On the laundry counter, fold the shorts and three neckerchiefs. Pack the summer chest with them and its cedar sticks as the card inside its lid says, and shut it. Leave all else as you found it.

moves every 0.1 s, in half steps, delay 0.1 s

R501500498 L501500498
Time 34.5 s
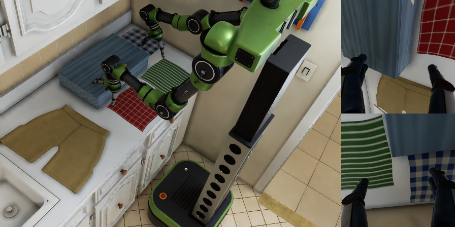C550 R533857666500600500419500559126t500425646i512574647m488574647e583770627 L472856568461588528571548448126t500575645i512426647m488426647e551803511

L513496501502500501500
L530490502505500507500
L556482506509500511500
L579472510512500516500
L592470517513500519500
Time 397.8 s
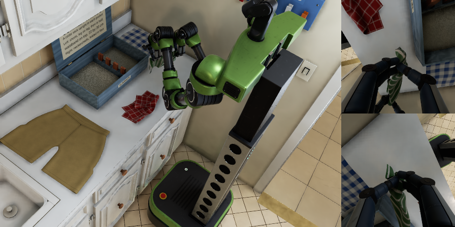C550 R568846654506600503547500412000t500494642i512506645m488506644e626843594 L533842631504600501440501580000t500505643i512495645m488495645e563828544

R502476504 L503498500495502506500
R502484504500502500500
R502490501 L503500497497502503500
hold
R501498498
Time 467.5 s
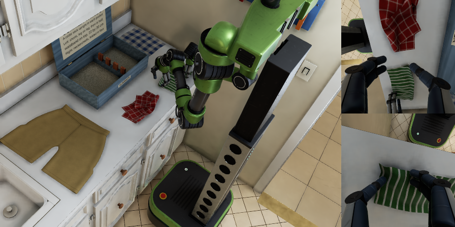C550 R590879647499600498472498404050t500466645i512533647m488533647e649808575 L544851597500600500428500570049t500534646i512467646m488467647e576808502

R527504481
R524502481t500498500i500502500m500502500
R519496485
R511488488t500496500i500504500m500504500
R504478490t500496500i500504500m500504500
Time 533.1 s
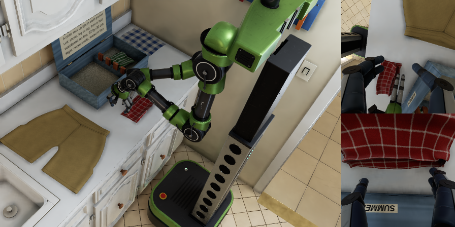C550 R510872584489599504458499409126t500425645i512574646m488574646e592793575 L495846538502600499407502536060t500539645i512462646m488462647e582808489

R562488466492502482500
R555494468493500486500
R537498479497500492500
R519500490498500496500
hold
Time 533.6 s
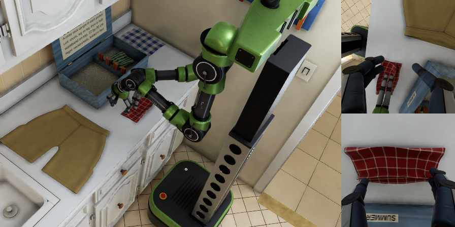C550 R521870578499600500458499409126t500425645i512574646m488574646e598797574 L495846538502600499407502536060t500539645i512462646m488462647e582808489

hold
hold
R503510500
R507522498
R510538498
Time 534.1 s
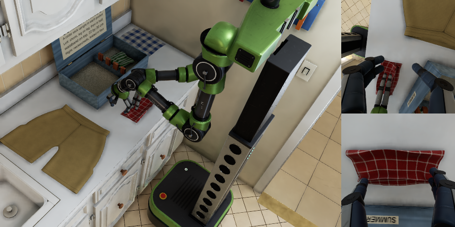C550 R522871578500600500457500410126t500425645i512574646m488574646e598797574 L495846538502600499407502536060t500539645i512462646m488462647e582808489

R511548496
R510546498
R508536497
R507522498
hold
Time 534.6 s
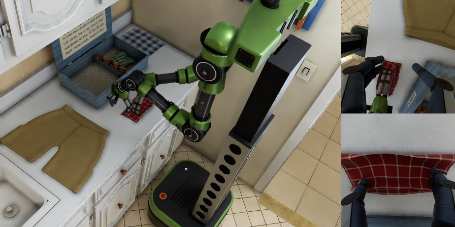C550 R523879577500600500457500409126t500425645i512574646m488574646e597796573 L495846538502600499407502536060t500539645i512462646m488462647e582808489

hold
hold
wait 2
R500504500
hold
R502504501
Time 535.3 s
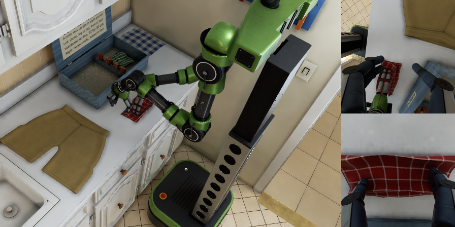C550 R524880577500600500457500409126t500425645i512574646m488574646e597796573 L495846538502600499407502536060t500539645i512462646m488462647e582808489

R505504504500496500500
R508504507500490500500
R509504511500482500500
R510504516500478500500
R511504518500474500500
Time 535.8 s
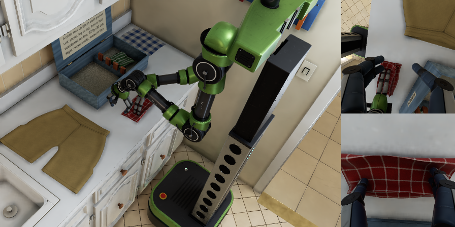C550 R525880579500600500466500406126t500425645i512574646m488574646e600798574 L495846538502600499407502536060t500539645i512462646m488462647e582808489

R511504521500474500500
R514504520500474500500
R511502521499474502500
R513504519499472502500
R513504519499472502500
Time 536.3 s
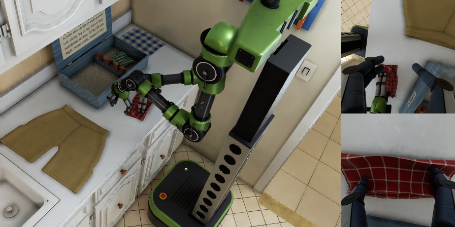C550 R527880583500600500485500401126t500425645i512574646m488574646e606801576 L495846538502600499407502536060t500539645i512462646m488462647e582808489

R513504519500472500500
R511504521500474500500
R511504521500474500500
R511504521499474502500
R513504519499472502500
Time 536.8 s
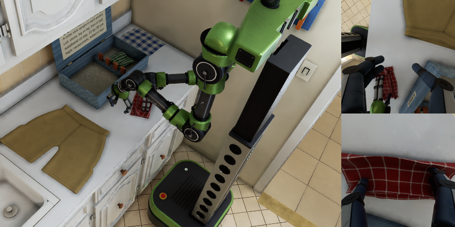C550 R529881588500600500506500400126t500425645i512574646m488574646e613804578 L495846538502600499407502536060t500539645i512462646m488462647e582808489

R513504519499472502500
R513504519500472500500
R511504521500474500500
R513504522500474500500
R511504521499474502500
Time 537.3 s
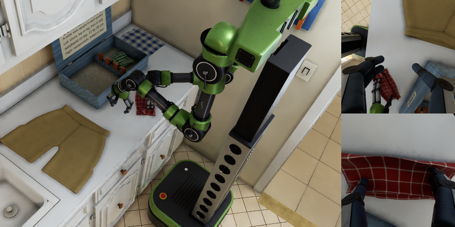C550 R531881592500600500526500403126t500425645i512574646m488574646e620806579 L495846538502600499407502536060t500539645i512462646m488462647e582808489

R513504519499472502500
R513504519500472500500t500500501
R513504519500472500500
R513504519500474500500t500501501
R511504521498474499500
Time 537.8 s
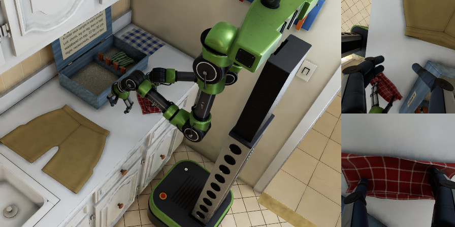C550 R533881596500600500546500411126t500424646i512574646m488574646e626807580 L495846538502600499407502536060t500539645i512462646m488462647e582808489

R513504519498474499500
R513504519497472500500t500501500
R513504519499472502500
R511504521499472502500
R511504521500474500500
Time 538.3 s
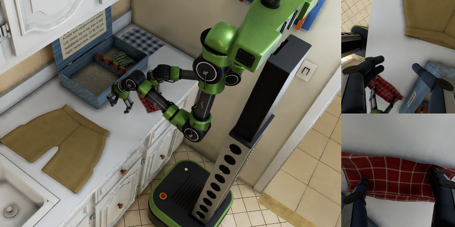C550 R536880601500600500563500422126t500425646i512574646m488574646e631808581 L495846538502600499407502536060t500539645i512462646m488462647e582808489

R510504516498478499500t500500499
R508504512498484499500
R505504507498490499500
hold
hold
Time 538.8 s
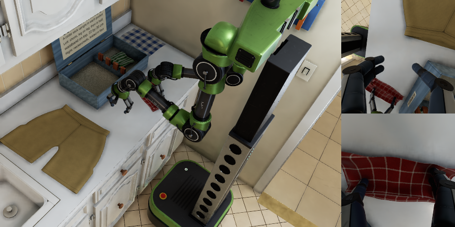C550 R537881603500600500572499430126t500425645i512574646m488574646e633808581 L495846538502600499407502536060t500539645i512462646m488462647e582808489

Rt500499500
hold
Rt500500501i500499500m500499500 L502502501
R503498500t500501501 L505504510500502500500
R503494500t500502501 L511506521501504498500
R502488501t500507503i500496502m500495502 L521508534501508498500
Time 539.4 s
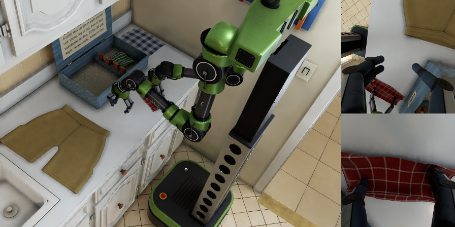C550 R537880603500600500572499430126t500425646i512573647m488573646e634808581 L495846539502600499407502537060t500539645i512462646m488462647e582808489

R500482500t500513504i500491503m500491503 L529508546503510500500
R500478500t500521505i500484505m500484505 L532510552503512500500
R501478498t500498498i500500499m500500499 L533514553504512498500
R501482498t500494498i500503499m500503499 L530516553503512497500
R501484498t500500499i500499499m500499499 L530516553503512497500
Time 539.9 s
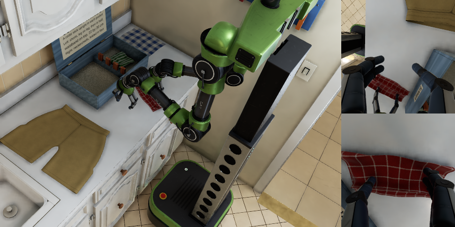C550 R537876603501600499572499430114t500434648i512566649m488566649e634808581 L502848550503600501411503545060t500539645i512462646m488462647e581808489

R500486500t500497498i500504498m500504498 L530516553504512498500
R503488500500502500500t500504500i500498500m500497500 L532516552504510498500
R504488501499504502500t500496497i500503498m500502498 L532516552503510500500
R507490504499506502500t500504498i500495499m500494499 L532518552503512500500
R510492506499506502500t500501500i500499500m500499500 L533520550504512498500
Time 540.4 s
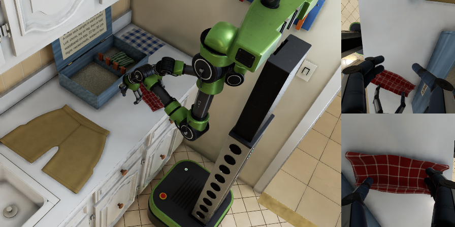C550 R538873603500600499570499429112t500435646i512565647m488564647e635808581 L508852562504600502415503552060t500539645i512462646m488462647e579808490

R516492509500506500500t500510502i500493501m500493501 L533520550504512498500
R518492510498506499500t500504499i500496499m500497499 L530520550504512498500
R521494510497508500500t500506499i500491499m500493499 L530520550503512497500
R521494510497508500500t500507498i500492499m500492499 L530520550503512497500
R519496511499508502500t500502500i500499500m500498500 L530522550504512498500
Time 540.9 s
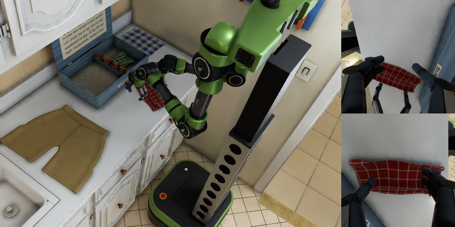C550 R541871606500600497566498425094t500444646i512555647m488556647e638808581 L515856574506600504420503560060t500539645i512462646m488462647e577808492

R516496509499508502500t500512501i500492501m500491501 L532522552503512500500
R515498508t500505500i500494500m500494500 L535522554503514500500
R510500504498504499500t500503499i500490499m500491499 L535524557503514497500
R506504502498504499500t500502499i500492499m500497499 L535526554503514497500
R502508501t500504500i500496500m500496500 L532528552503514497500
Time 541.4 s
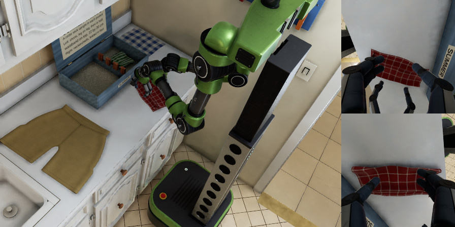C550 R544870607499600496563497422077t500451645i512546647m488546646e640808581 L522861586508600505426503568060t500539645i512462646m488462647e574808497

R500512500t500505500i500495500m500495500 L531530546503514497500
R501516498t500505500 L527534539504512498500
R501520498t500505500i500495500m500495500 L522538530503510500500
R501524498t500502500i500499500m500498500 L517546520503508500500
R501528498t500508500i500494500m500494500 L514552515
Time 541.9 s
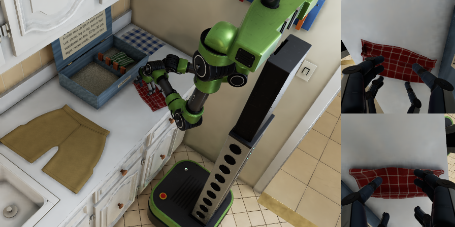C550 R544873607500600496563497422065t500458646i512540647m488541646e639808581 L527868594509599505433502574060t500539645i512462646m488462647e573808501

R501524498t500503500i500498500m500497500 L509550508
R501520498t500508499i500493500m500494500 L507542504
R501512498t500499500i500500499m500500501 L506526500
Ri500501500m500501500
Ri500502500
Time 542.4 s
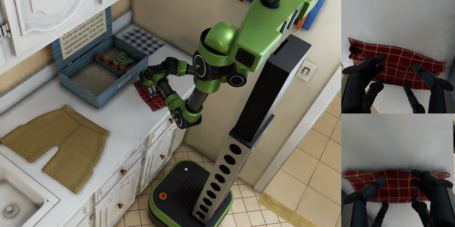C550 R544877607499600496563497422057t500462645i512537646m488537647e639808581 L529876596509599506433502575060t500539645i512462646m488462647e572808503

L501502498
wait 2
R498506499 L500508497
R498512499 L498512496
R498516496 L498516496
R498516496 L497516497
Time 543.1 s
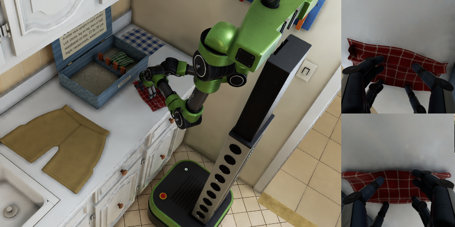C550 R544878607500600496563497422060t500461646i512538646m488538647e639808581 L528877595510599506433502575060t500539645i512462646m488462647e572808503

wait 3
L501502498
hold
hold
R501504498 L501504498
R501506498 L501508498
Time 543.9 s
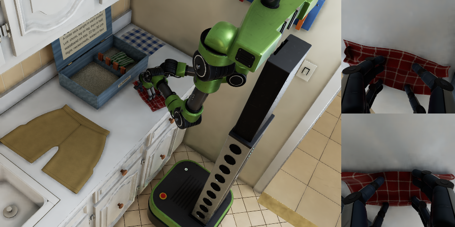C550 R543880607500600496563497422060t500461646i512538646m488538647e638808581 L528879595509599506433502575060t500539645i512462646m488462647e572808503

R501508498 L503510500
R501508498 L502510501
L503512500
hold
Rt500504500i500497500m500497500 Lt500496500i500503500m500503500
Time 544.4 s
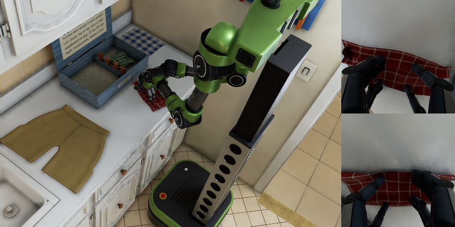C550 R543880607499600497563498422060t500461645i512538646m488538647e638808581 L528880595509599506433502575060t500539645i512462646m488462647e572807503

Rt500508499i500494499m500494499 Lt500493499i500506500m500506499
Rt500509499i500494499m500494499 Lt500492499i500507500m500506499
Rt500509499i500494499m500494499 L503510497t500492499i500508500m500506499
R501506498t500507499i500495500m500495500 Lt500493500i500508500m500505500
Rt500505500i500495500m500495500 L501508498t500494500i500508500m500505500
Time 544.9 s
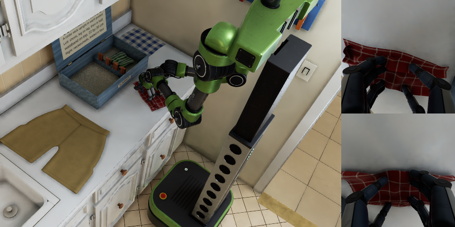C550 R543880607499600497563498422043t500470644i512531646m488531646e638808581 L528880595509599506433502575045t500530644i512466646m488469646e572808503

R501508498i500496500m500496500 Lt500495500i500508500m500505500
Lt500497500m500503500
Lt500499500
Rt500500501i500499501 L503510497
Rt500499501i500500501m500500501 Lt500501501i500501501m500500501
Rt500498501i500501501m500501501 Lt500502501m500499501
Rt500498501 Lt500502501i500500501
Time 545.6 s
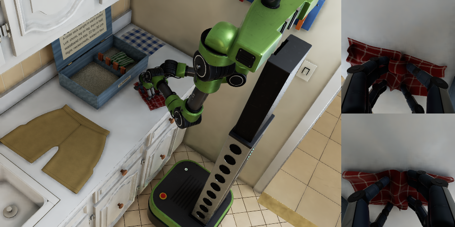C550 R543880607499600497563498422038t500472645i512527646m488528646e638808581 L528880595509599506433502575037t500527645i512472646m488473647e572807503

Lt500500501i500502501m500501500
R501506498t500502500i500498500m500497500 Lt500498500i500501500m500502499
Rt500506499i500495499m500495499 Lt500495499i500504500m500505499
R501508498t500507499i500494499m500494499 L501510498t500493498i500505499m500506499
Rt500506499m500495499
Rt500505499i500496499m500496499 Lt500495499i500505500m500504499
R503506500t500504500i500496500m500496500 Lm500503500
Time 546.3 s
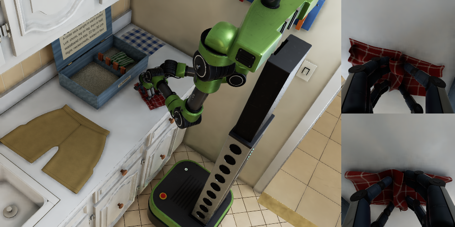C550 R543881607499600496563498422025t500479643i512521645m488522645e638808581 L528880595509599506433502575026t500520643i512476645m488479645e572808503

R503506500i500496500m500496500 Li500504501m500503500
Rt500503500 L501508498t500498500i500504500
R503508500t500503500i500497500m500497500 Lt500498500m500503500
Rt500501500 L501510498t500497500i500503500
Rt500499501i500500501m500499500 Lt500498500
Rt500499501i500499501 Li500503501
Lt500498500i500504501m500502500
